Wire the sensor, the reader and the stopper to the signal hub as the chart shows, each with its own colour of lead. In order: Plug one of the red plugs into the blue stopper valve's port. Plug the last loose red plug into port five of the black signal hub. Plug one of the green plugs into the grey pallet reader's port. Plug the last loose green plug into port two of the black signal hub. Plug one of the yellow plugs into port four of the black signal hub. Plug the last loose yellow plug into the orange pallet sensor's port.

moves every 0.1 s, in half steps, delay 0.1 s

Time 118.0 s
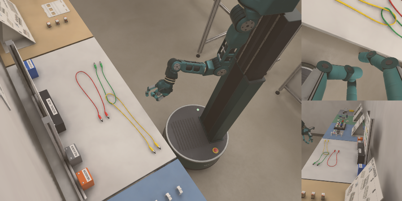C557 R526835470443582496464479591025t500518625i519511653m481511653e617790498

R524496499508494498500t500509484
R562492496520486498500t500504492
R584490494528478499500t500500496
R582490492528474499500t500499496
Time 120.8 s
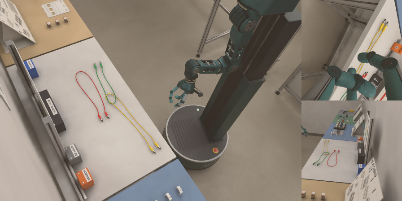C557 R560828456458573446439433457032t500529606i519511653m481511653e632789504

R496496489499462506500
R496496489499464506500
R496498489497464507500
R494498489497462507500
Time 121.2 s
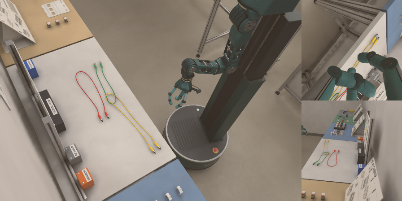C557 R559827454469571437453431445032t500529606i519511653m481511653e629789502

R493498487497462507500
R493498487497462507500
R493498487497462505500
R493498487497462505500
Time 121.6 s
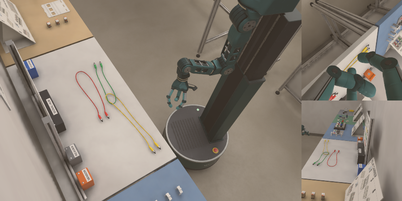C557 R558827451484568429473428436032t500529606i519511653m481511653e624790500

R493498487497462505500
R491498487497462507500
R493498487497464507500
R493498487497464507500
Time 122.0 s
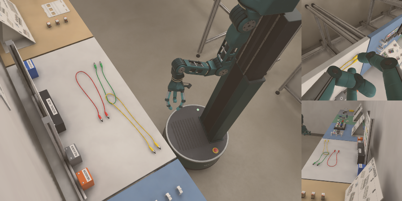C557 R557827448504566425497425434032t500529606i519511653m481511653e615790497

R493498487497462505500
R493498487497462505500
R496498491497472505500
hold
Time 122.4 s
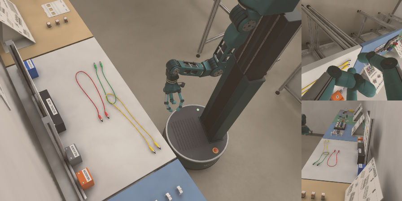C557 R557826445521565427517424437031t500529606i519511653m481511653e609790495

hold
R500500500500500500500
hold
hold
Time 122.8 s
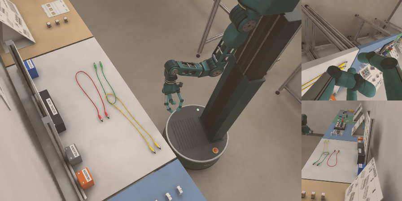C557 R557826445523565427519424438032t500529606i519511653m481511653e608790495

B502500497
B507500490
B514500478
R496500501 B521499467
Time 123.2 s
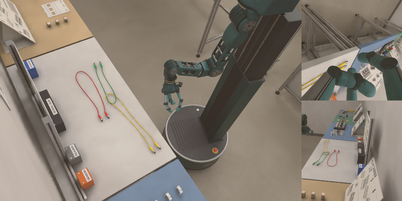C557 R555826446522565427519424438031t500529606i519511653m481511653e607790495

B528499456
B534498448
B539498440
B544497432
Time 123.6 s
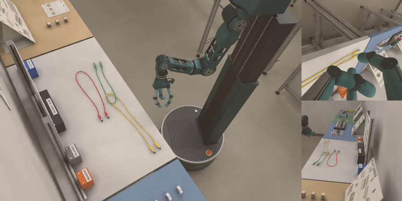C557 R535826455512565425510424436032t500529606i519511653m481511653e591790497

R498500502 B548497427
B551496422
B553496419
B553496418
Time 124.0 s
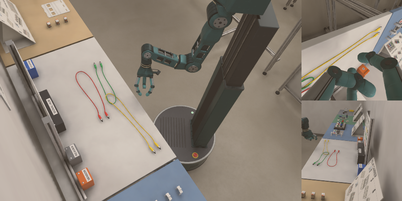C557 R511826472497565424498424435032t500529606i519511653m481511653e576790501

B554496417
B554496417
R502500502 B552496421
B548496426
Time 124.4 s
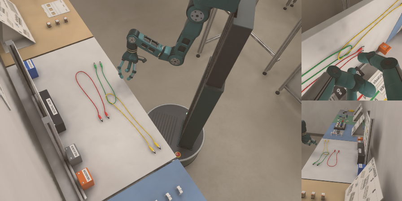C557 R482826503478565427481424438032t500529606i519511653m481511653e550790515

B545497431
B540497439
B535498447
B529498456
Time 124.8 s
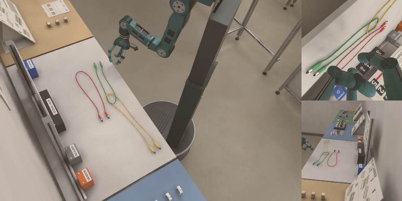C557 R467826530464565433469424443032t500529606i519511653m481511653e537790528

B523498466
R502498498 B516499477
R501498496 B508499488
B503499498
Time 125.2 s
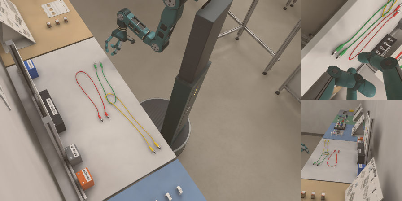C557 R461826543458565436464424446031t500529606i519511653m481511653e532790534

R503498495 B502499506
B504499515
B507499525
B509499535
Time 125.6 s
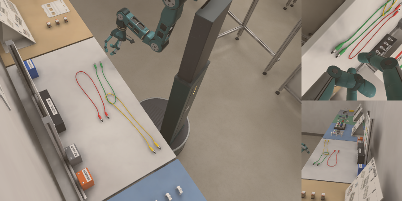C557 R460826540459565436466424445032t500529606i519511653m481511653e531790533

R496502501 B512500544
B514500553
B516500560
R500500498 B518500567
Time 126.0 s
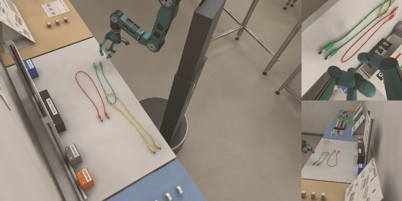C557 R453826531468565431472424441032t500529606i519511653m481511653e524790532

B520501574
B521501581
B522501585
R500500498 B523501588
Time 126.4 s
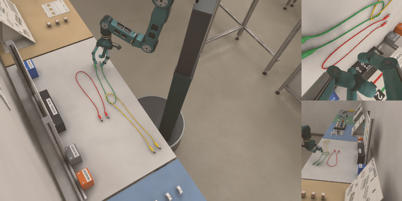C557 R446826516480565426483424438032t500529606i519511653m481511653e516790530

B524502592
B524502595
B525502594
B524502592
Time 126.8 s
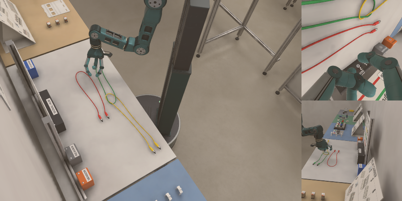C557 R441826491501565424500424435032t500529606i519511653m481511653e503790522

B524502591
B523502589
B523502585
B522502580
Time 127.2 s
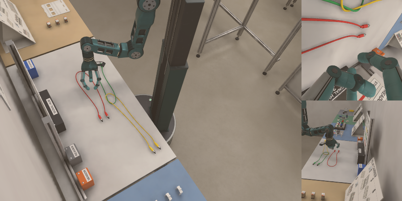C557 R441826470517565426514424437032t500529606i519511653m481511653e497790516

B520502573
B518502567
B516502560
B514501551
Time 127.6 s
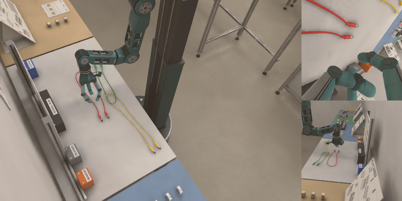C557 R446826451532565431527424441032t500529606i519511653m481511653e491790507

R500500502 B512501542
B510501533
B507501525
B504501515
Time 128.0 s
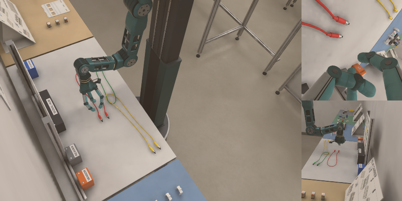C557 R451826439541565436535424445031t500529606i519511653m481511653e488790501

R498498502
R500498502
hold
hold
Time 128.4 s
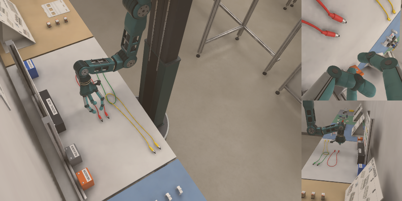C557 R452826438542565437536424446032t500529606i519511653m481511653e488790500

hold
R503530504 B500500500
R507558507500502500500
R512574510
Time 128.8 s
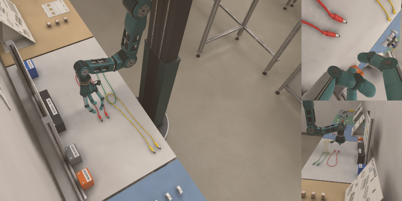C557 R453830438542565437536424446032t500529606i519511653m481511653e490790501

R510566508
R505542505
R500516502500502502500
hold
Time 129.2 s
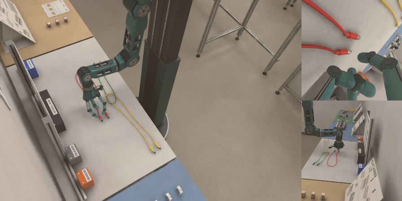C557 R454841440542564436535424446032t500529606i519511653m481511653e491790503

hold
hold
R502512500
R502526500
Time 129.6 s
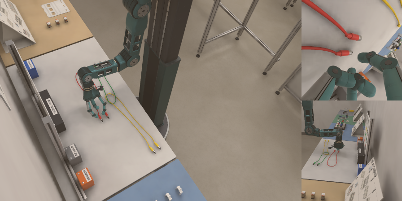C557 R454842440541565436535424446032t500529606i519511653m481511653e492790503

R502532500
R500532500
R500526500
R500520502
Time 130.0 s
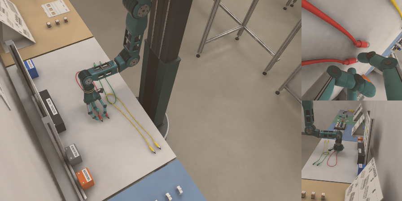C557 R454848440541565436535424446031t500529606i519511653m481511653e492790503

hold
hold
R500502500
Ri500500499m500500499
